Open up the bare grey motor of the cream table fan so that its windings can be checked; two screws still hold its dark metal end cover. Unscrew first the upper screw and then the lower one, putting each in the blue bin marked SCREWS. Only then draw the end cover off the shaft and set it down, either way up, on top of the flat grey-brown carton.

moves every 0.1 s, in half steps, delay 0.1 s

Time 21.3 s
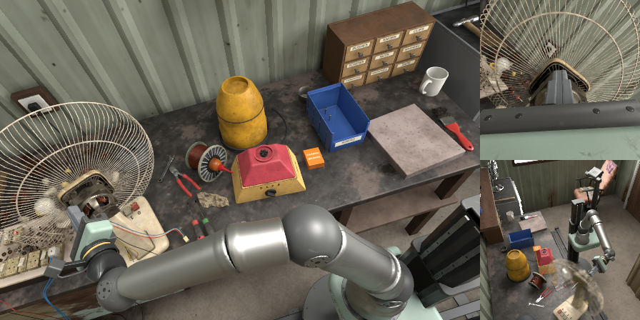C553 R384638327434500575553429547000e511619297

R485518489
R500492502
R515474513
R520478514
R513494511
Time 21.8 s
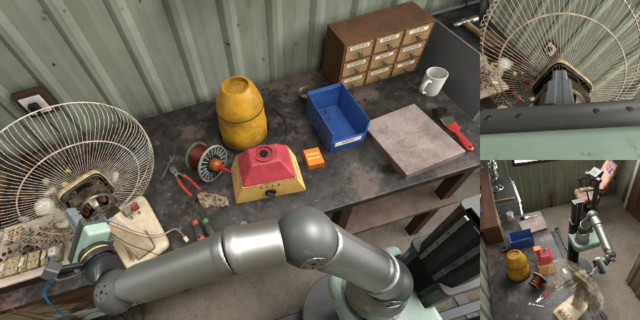C553 R385637327434501575552429547000e511619297

R498512500
R485524489
R480526486
R487516491
R500492502
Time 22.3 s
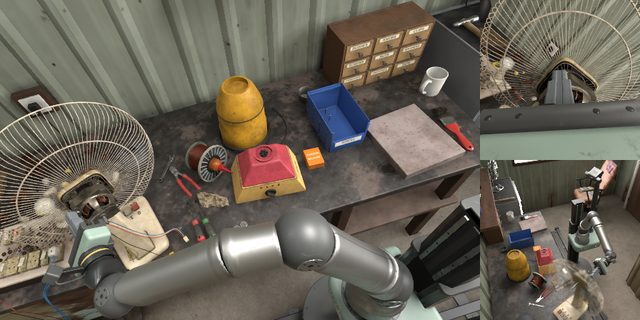C553 R382641325434501575552429547000e509621296

R513474513
R518476516
R513492511
R500512498
R487526487
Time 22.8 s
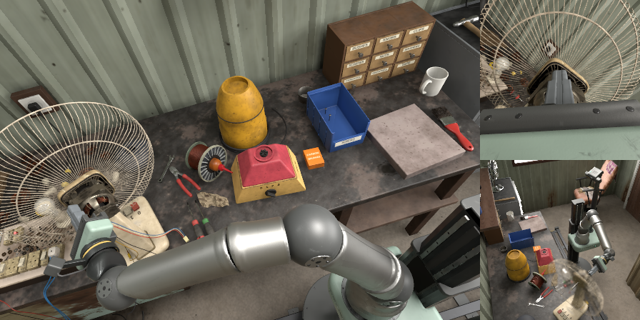C553 R385638327434501575552429548000e512619297

R480526484
R485512489
R496494498500502500517
R507486505
R509490507
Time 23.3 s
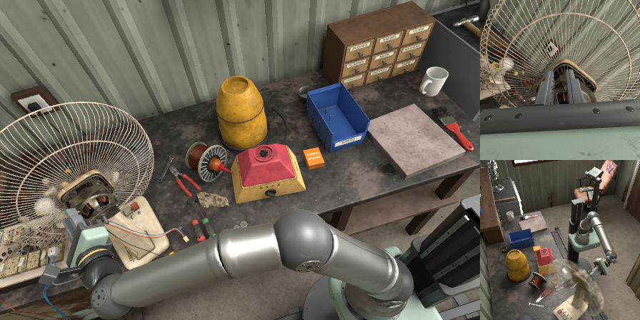C553 R382640325434501575553429547017e509621296

R507494505
hold
hold
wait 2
R506506503480500520500
R513512507466500538500e511494513
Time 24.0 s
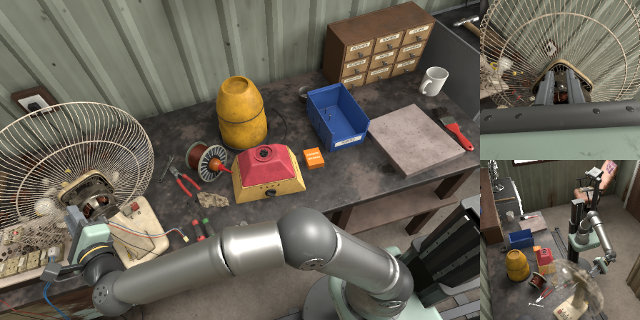C553 R383639326434501575553429547017e509620296

R511508505477500529500
R504502502493500511483
hold
hold
hold
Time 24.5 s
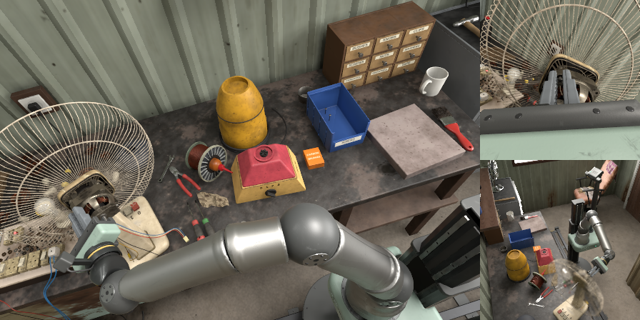C553 R385640327434500575564449557008e511619298

R500500500502500498500
R500500500511500487500
R500500498520500476500
R502500496520500476500
R504502496516500480500
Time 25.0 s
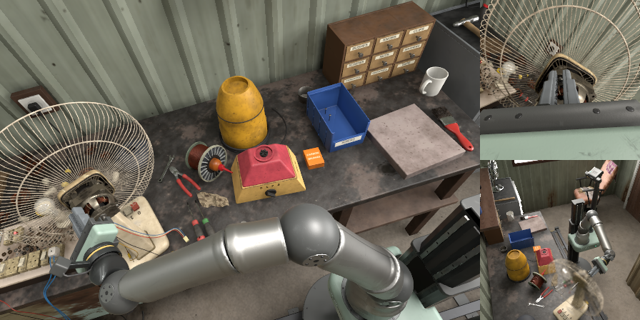C553 R385641326434501575557436552008e511619297

R505502493511500489500
R505500493
hold
hold
hold
R514500484
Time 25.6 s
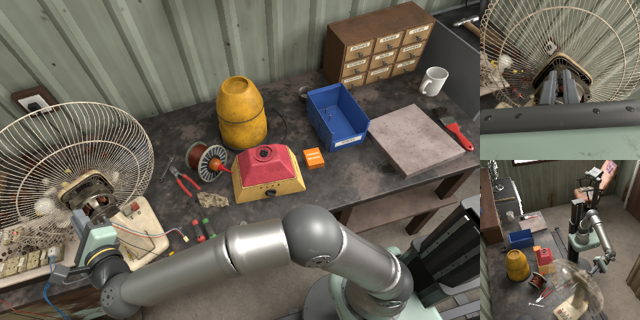C553 R386641325434501575553429547008e512619297

R529500469
R540498462
R549500469500500498500
R568502499499500492500
R584502536497500488500
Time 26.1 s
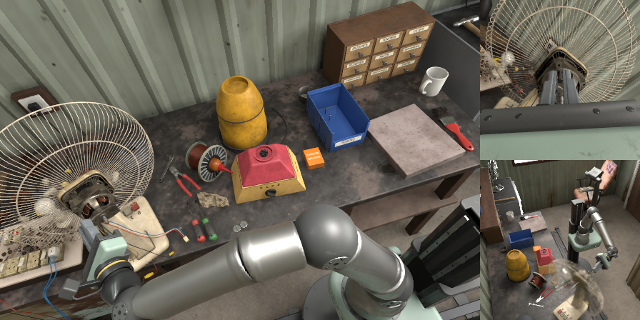C553 R395641318434501575552429547008e518615295

R589506569496500484500
R587512584498500482500
R584516592498500482500
R578518597496498484500
R574522599496498484500
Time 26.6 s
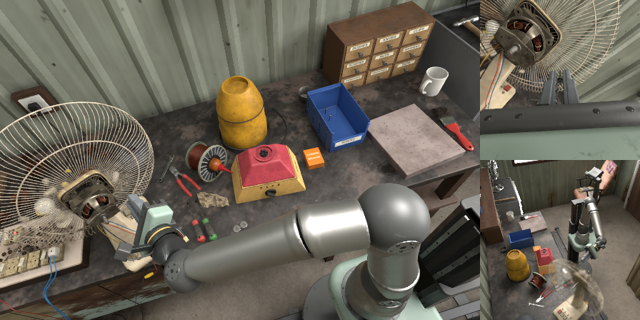C553 R418643336434512574541423549008e543607298

R572526599498498482500
R572528599498498482500
R572528599496500482500
R574530595496500482500
R578532593496500482500
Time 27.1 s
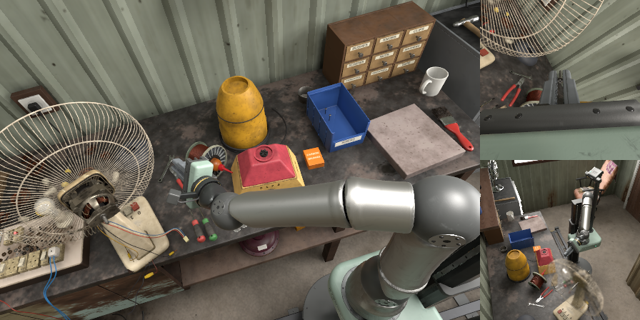C553 R439650364436524573528419552008e559605298

R584532592496500482500
R585532588496500482500
R589536583496500482500
R589534579496502482500
R581532568496502482500
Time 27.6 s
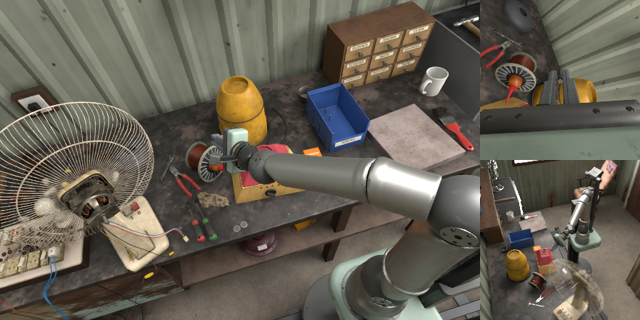C553 R462659389441537571513417554008e566605297

R570528555497502486500
R561526546497502488500e490500497
R543520532497502490500e485500493
R528512519e487500493
R517504512500500496500e485500491
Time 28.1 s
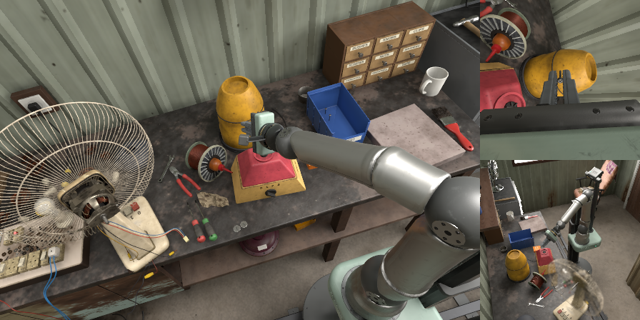C553 R481667403447547571504418557008e565605296

R517506512500500496500e481498490
R519510512498500496500e485500493
R521510512498502496500
R521508512500502496500
R519508512500500496500
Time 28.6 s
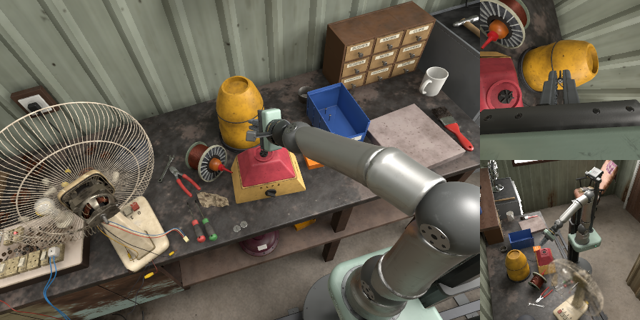C553 R486669406449549570501419558008e561605295

R520508514498500496500
R519506512498500496500
R528510517499502494500
R562524534497504488500
R594536551492504483500
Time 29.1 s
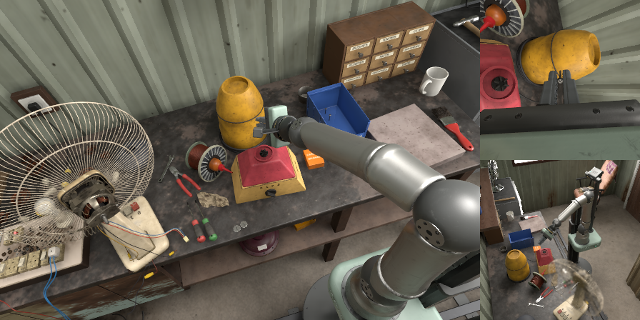C553 R492671410452552570498419559008e561605296

R610540553490504483500
R614544549490504481500
R615544545490506481500
R617546542490508483500
R616544538488506483500
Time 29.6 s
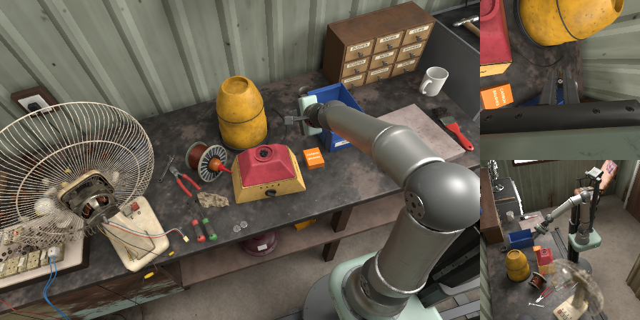C553 R525683425466567566487427567008e560605307

R618544534488506483500
R617544528488508483500
R613542527488506485500
R601538522489506487500
R584532518489506489500
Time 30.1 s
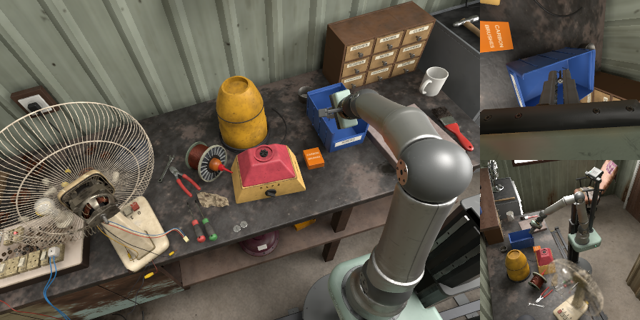C553 R554694433479577560481436575008e562607317

R562522514491504493500
R543516512496502496500
R521508504498500498500
hold
hold
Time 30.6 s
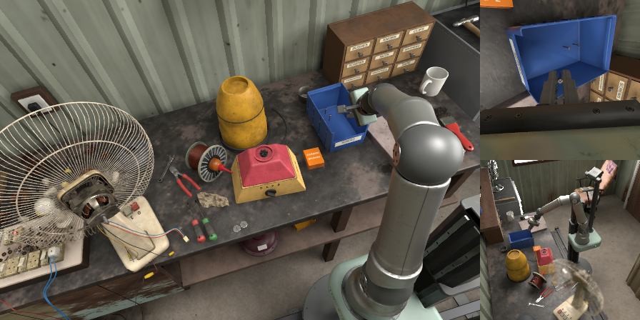C553 R569700436485582555480443579008e563609325

hold
R495520511494500499500e504508522
R488544521487500495500
R485564530483498496500
R481572530483498496500
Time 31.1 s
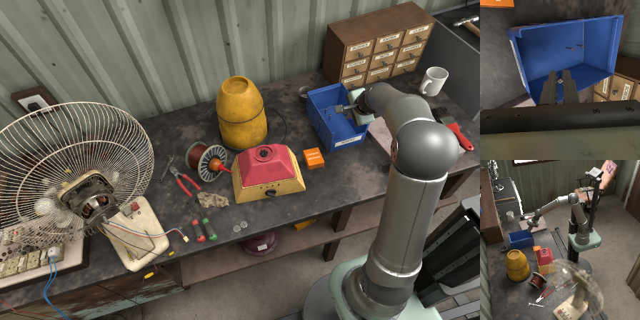C553 R568705438487585551479447582008e563611330

R487574526485498495500
R490570517490498497500
R497566508496500498500
R498564504
R498556500500500500500
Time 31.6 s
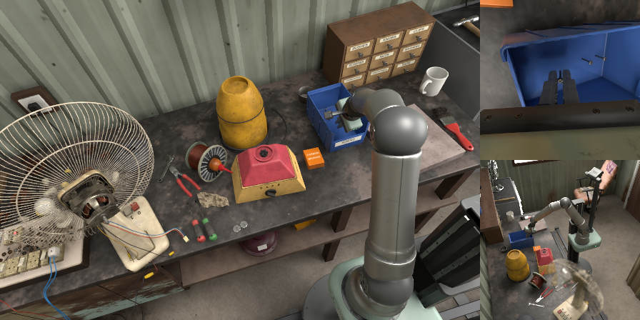C553 R565724444489591541476458587008e561619347

R500546500
R500526498
R502508498500500500512
hold
hold
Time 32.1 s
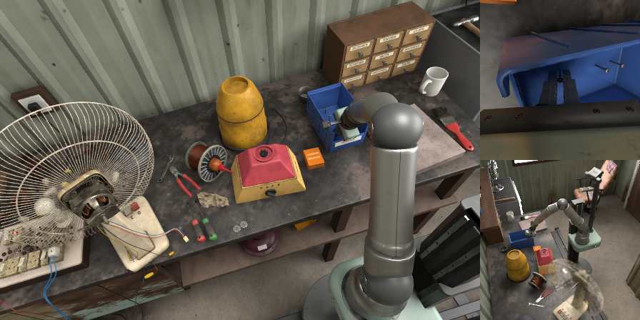C553 R565734444489591541476458587020e562622352

hold
hold
hold
R500476500
R500450500
R500428498
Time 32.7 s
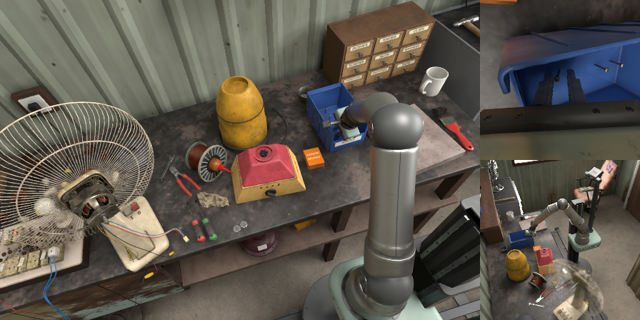C553 R565732444489591541476458587020e562621351

R499414494
R506398477506500501500e507460431
R508392461512498503500
R497390454516492502500
R477394454518486498540
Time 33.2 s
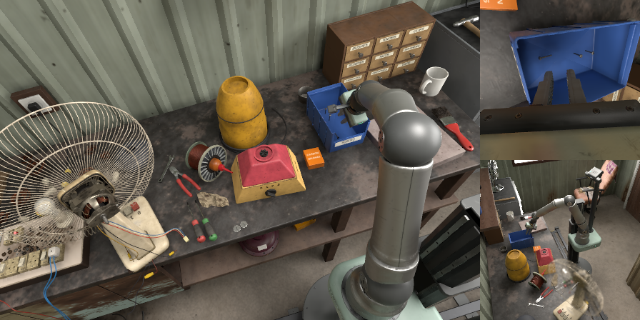C553 R566707439487588545476453585020e561612334

R451404457521476494540
R428420463525466491540
R413442473525460487540
R407458477525460485540
R404468482525460485513
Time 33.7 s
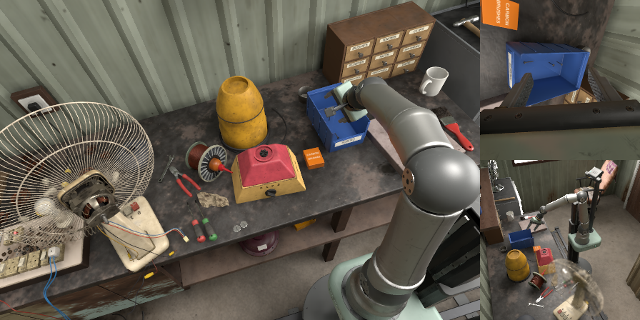C553 R551683428479578559453439564097e562605309

R402474482524460483500
R402478482524462483500
R401476478526462483500
R401476474528462483500
R401478472528464483500
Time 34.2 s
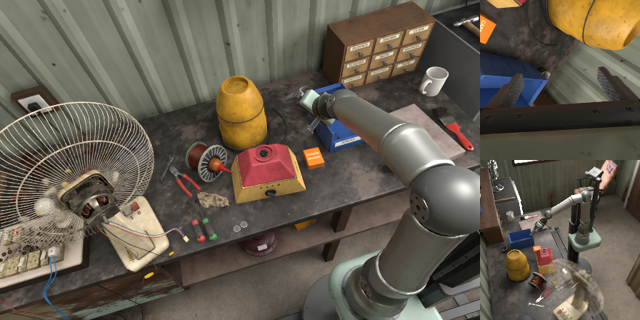C553 R524675423467567567425438525110e561605301

R400476468530466483500
R402476462530466483500
R403476458532466483500
R403476454532468483500
R404476445534470480500
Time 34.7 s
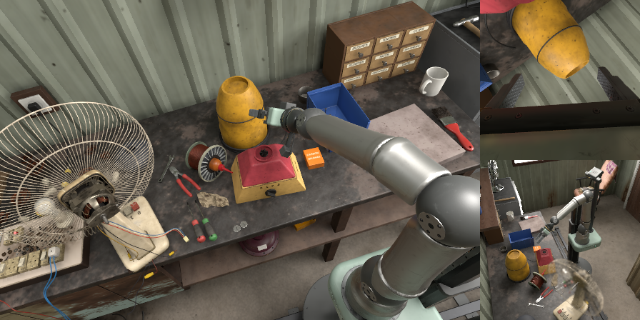C553 R496669413454553571415452481110e562604297

R404476441536472480500
R405478431536472480500
R408480423536474480500
R413480416536478482500
R420482410534482482500e501502494
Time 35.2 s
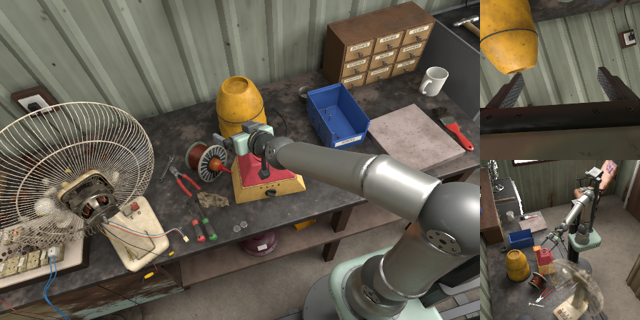C553 R470663395443538573418482446110e562604294

R428486403534484482500e501502494
R433488396534486482500
R439488396532488483500
R441490395530490483500
R441490395530492483500
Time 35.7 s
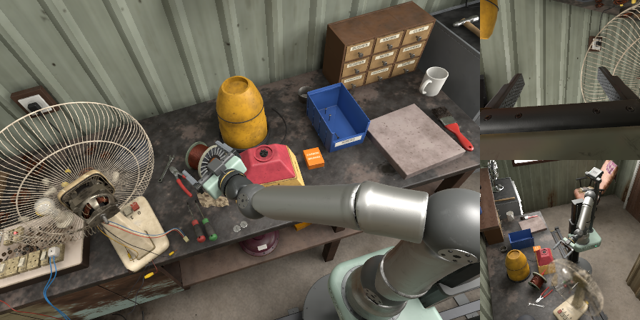C553 R448659365438523575428519434110e560605293

R437492398530492483500
R434492400532492483500
R430492403532492483500
R426492407533494485500
R425494413533496485500
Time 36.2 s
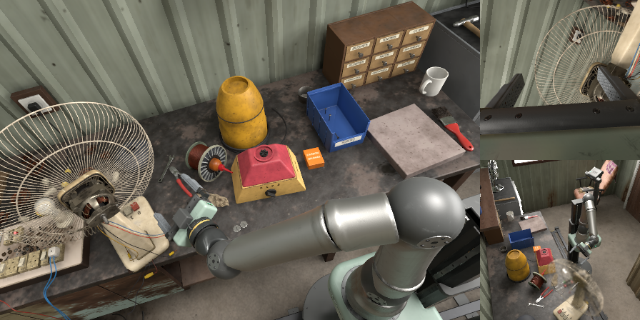C553 R432657339435513575437547438110e549606299

R430496427529498485500
R440496440523498488500
R453498455517498492500
R465500469514498495500
R480498484e477510508
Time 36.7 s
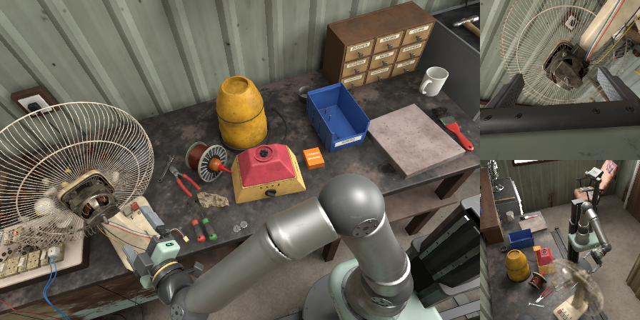C553 R414656320435502576446568451110e527612305

hold
hold
hold
R493506515493500509460
R485512534484498520460
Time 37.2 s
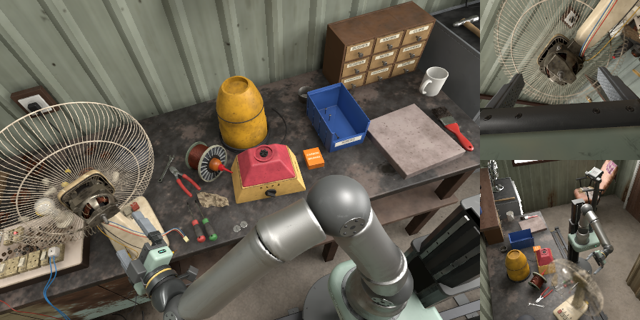C553 R412655318434501575446570452110e523613307

R477516549477498529460
R473518553473500531460
R469516553478500524460
R469510549486498518477
R472502539
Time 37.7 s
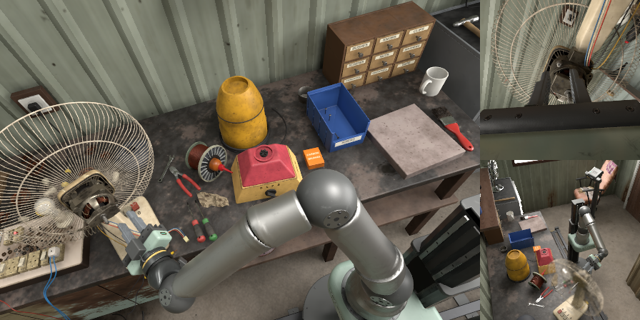C553 R405659331434500575433546441028e520616312

R477502529e484512520
R484500518500500500500
R489500513
R491498509
R491500509
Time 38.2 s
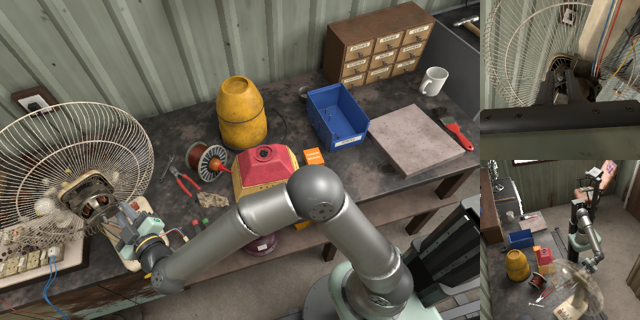C553 R399660338434500575432541439016e516619316

hold
R498500500500500500484
R500500500
hold
hold
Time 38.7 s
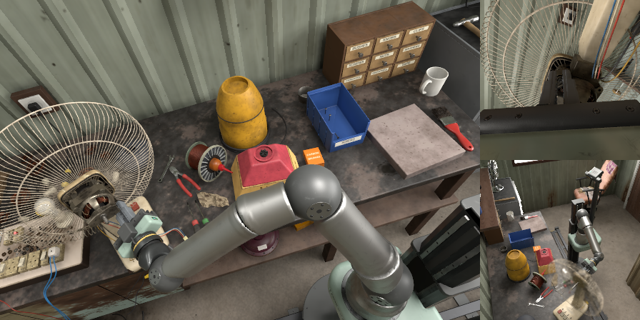C553 R398660339433500575432541439008e515619317

R500500502504500496500
R502500502527500469500
R502498504554500440500
R502496504565500429500
R502496504563502431500e505496489
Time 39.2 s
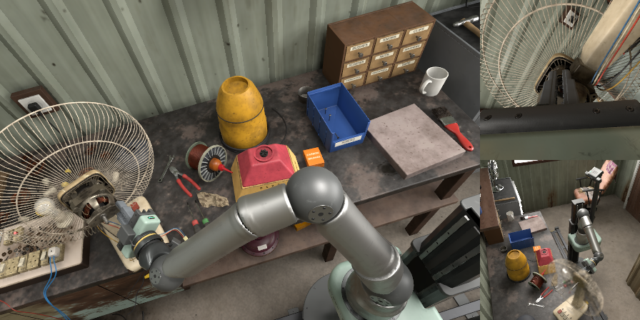C553 R398660339433500574445568451007e516618315

R502496504545502451500
R502496502525500471510
R502498504511500487509
R504496504500502502500
R504506504479502526500
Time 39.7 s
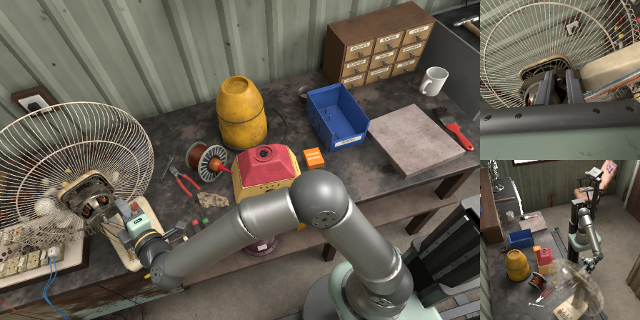C553 R399659340433500574479596481016e517617312

R504512504459500546500
R504512504457500549500
R502508500466500540500e495506515
R498506500480500522500
hold
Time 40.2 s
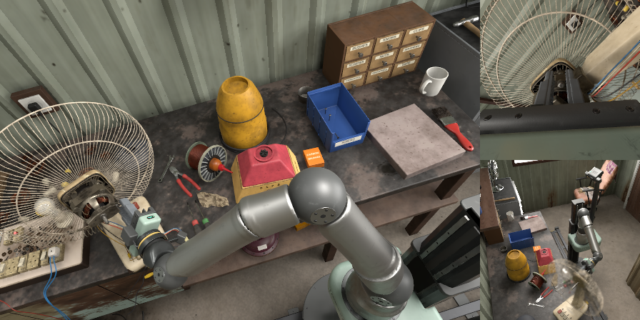C553 R400661341434499575449574455016e517618315

hold
R500500498500500500484
hold
hold
hold
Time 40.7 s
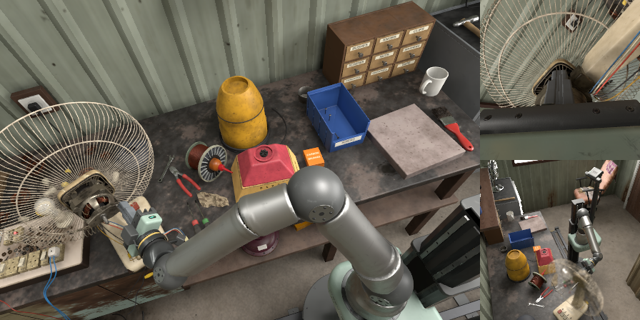C553 R400661341434500575447570453000e516618315

hold
R495506494
R491512491
R489506491
R496494496
R507482507
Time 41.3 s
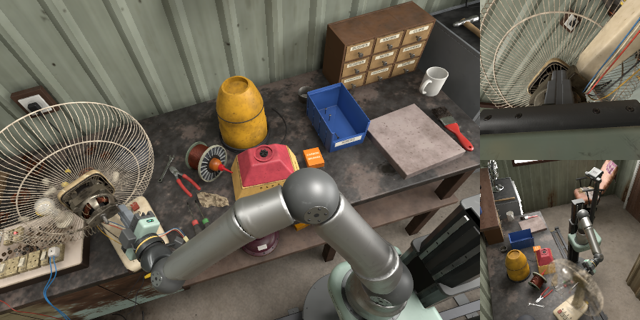C553 R398663339434500575447571453000e514619315

R518470514
R518476516
R507492505
R491516493
R482528484
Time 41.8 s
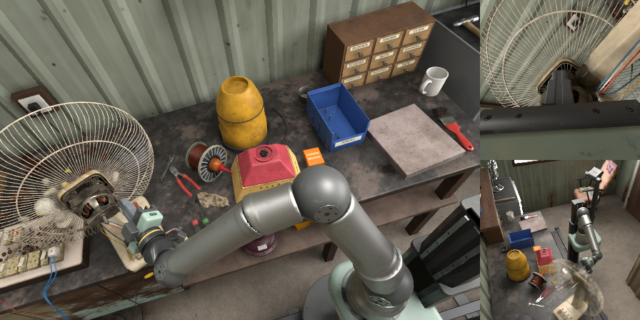C553 R401660341434500575447571453000e518617315

R482516486
R493498495
R509480507
R518470516
R516476514
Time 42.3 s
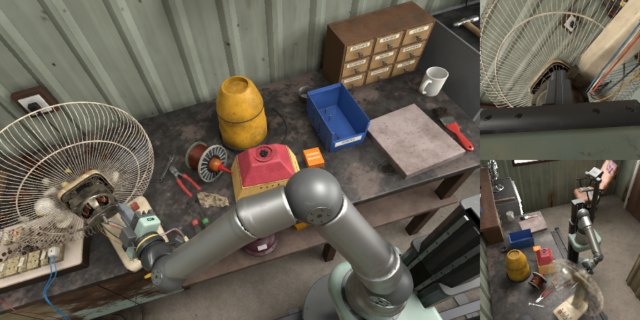C553 R400662340434501575447571453000e516619315

R507492505
R491518493
R482528484
R482516486
R493498495
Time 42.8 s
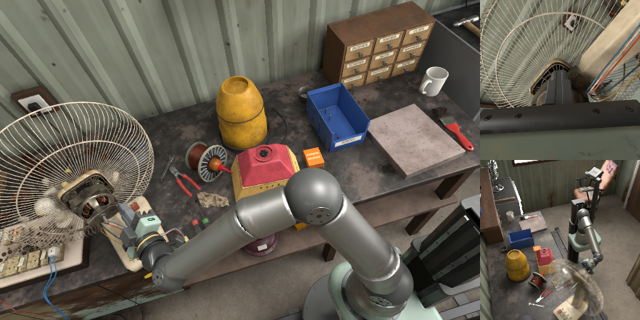C553 R399663339434500575447571453000e515619314

R509482505e515492505
R518470514
R516476514
R506494503
R491516493
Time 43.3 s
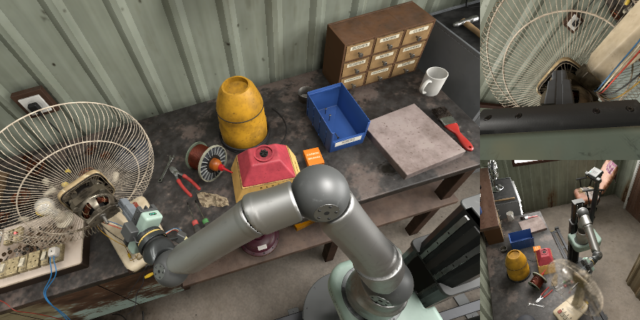C553 R401659342434500575447571453000e518617315

R482526484
R482518486
R493500493
R509482507
R518470516
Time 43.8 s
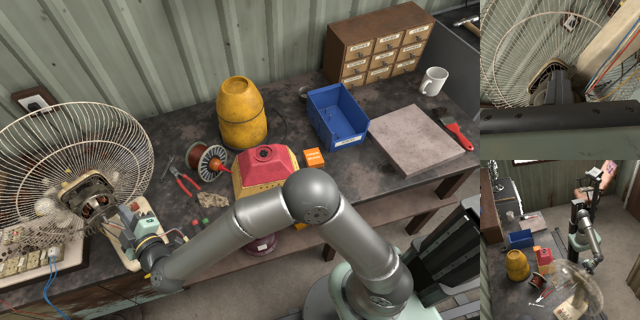C553 R399663339434500575447571453000e514619315

R516476514
R507494505
R491516493
R482528484
R482518486
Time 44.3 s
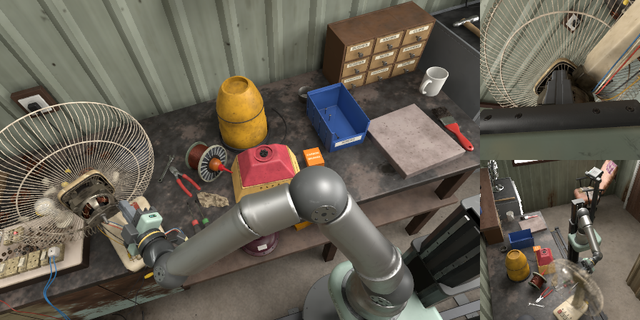C553 R400661341434500575447571453000e517618315

R493498495
R509480507
R518470514
R516476514
R507492505
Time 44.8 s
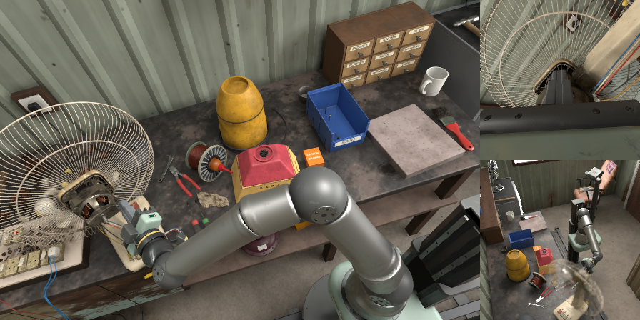C553 R401659342434500575447571453000e517618314

R491516493
R482528484e473518511
R487520487
R496508496
hold
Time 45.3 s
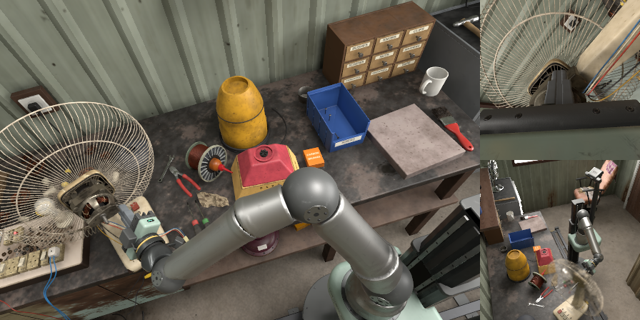C553 R399663339434500575447571453000e514620315

hold
R498496498
R498492498
R509482507
R518470516
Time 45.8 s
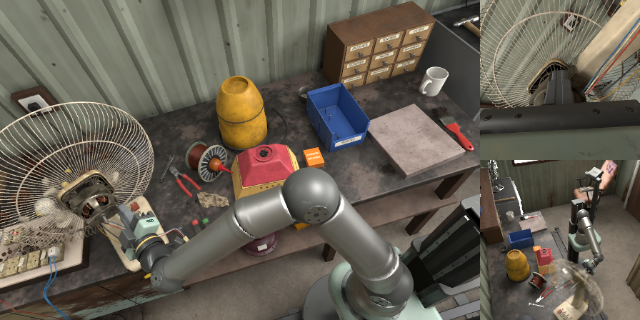C553 R399663339434500575447571453000e514620315

R516476514
R504496504
R493516493
R482526484
R482518486
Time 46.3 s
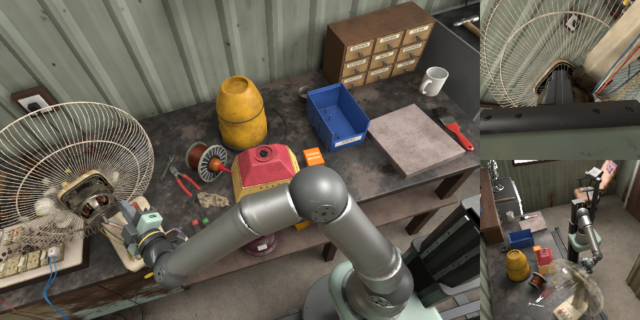C553 R400661341434500575447571453000e517618315

R493500493
R509482507
R518470514
R518476514
R507492505
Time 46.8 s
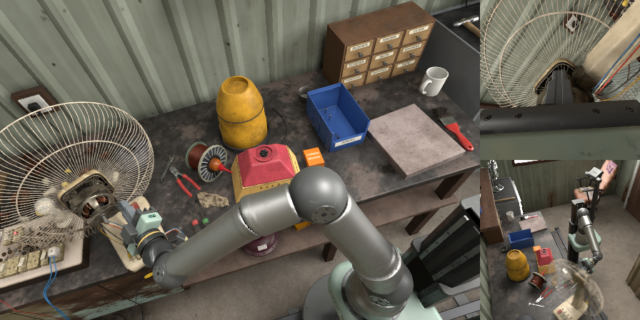C553 R401659342434500575447571453000e518617314

R491516493
R482528484
R482518486
R493500495
R509482507
